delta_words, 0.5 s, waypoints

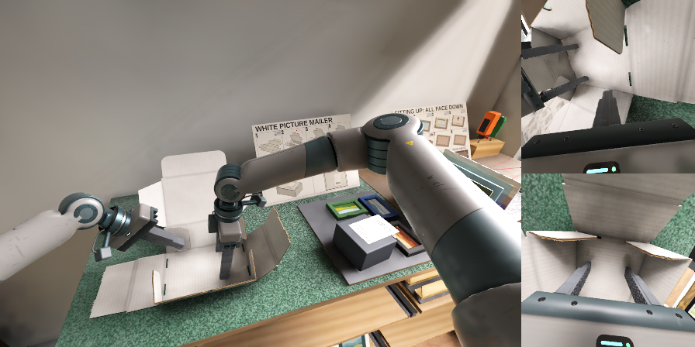R -107 558 431, -16 99 -4, 26 0 -96, 81. L -234 533 472, 57 75 32, -76 64 -14, 0. Base. Camera 575, 0 53 85, 100 0 0

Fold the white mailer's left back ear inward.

R down 11 tipaway 0 L left 78 up 10 near 66 tipnear 9 cw 3 tipright 2 open 15 B500500500
